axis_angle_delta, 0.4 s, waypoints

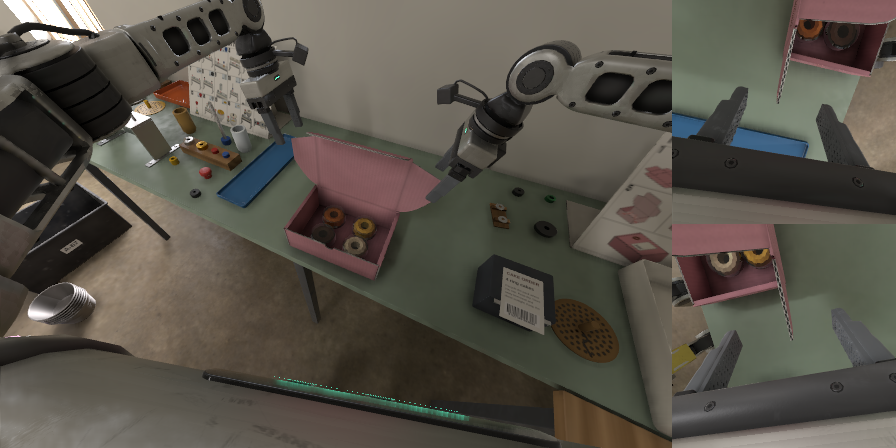R 487 -139 214, 8 26 -96, 96 -27 0, 90. L 583 196 233, -8 -26 -96, -96 27 0, 70. Base. Head 9 54. Camera 113 11 536, 58 9 -81, 15 -99 0

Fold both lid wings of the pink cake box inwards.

right position: 0.2 0.2 -0.8; gripper: 3.7
left position: 0.1 -0.7 -2.2; rotation: 0.27 -0.70 0.66 0.1; gripper: 3.0
base: 0.1 0.0 0.0
